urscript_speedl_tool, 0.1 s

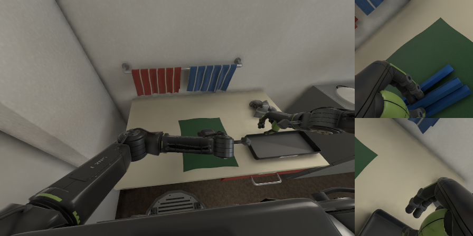R 414 472 318, 0 100 0, -10 0 100, 21, tips 15 29 124, 24 65 126, 6 65 126, -10 40 66, -21 39 60. L 147 545 279, 0 100 1, 11 1 -99, 11, tips 15 -31 125, 24 -56 126, 6 -57 125, -10 -43 55, -22 -41 51. Base. Head -6 50. Camera 1356, 0 77 64, 100 0 0

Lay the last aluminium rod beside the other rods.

speedl(in_tool([0.000, 0.000, 0.000, 0.00, 0.00, 0.00]), a=5) # right
rq_move(200) # right
set_thumb([0.000, 0.000, 0.000]) # right
set_index([0.000, 0.000, 0.000]) # right
set_middle([0.000, 0.000, 0.000]) # right
set_ring([0.000, 0.000, 0.000]) # right
set_little([0.000, 0.000, 0.000]) # right
speedl(in_tool([0.000, 0.000, 0.000, 0.00, 0.00, 0.00]), a=5) # left
rq_move(255) # left
set_thumb([-0.005, 0.055, 0.010]) # left
set_index([0.009, -0.035, 0.010]) # left
set_middle([0.000, -0.025, 0.005]) # left
set_ring([0.000, 0.000, 0.000]) # left
set_little([0.000, 0.000, 0.000]) # left
set_base([0.000, 0.000, 0.00])
set_head([0.00, 0.00])
